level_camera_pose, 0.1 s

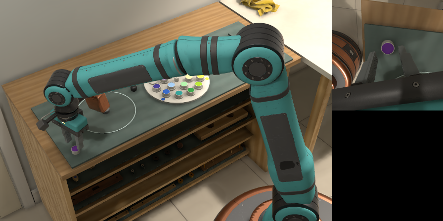R -304 1067 982, 0 100 0, -81 0 59, 40. Camera 1123, -1 69 72, 100 2 0
R424767495500600500419500559040

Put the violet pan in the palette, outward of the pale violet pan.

R424769495500600500419500559040
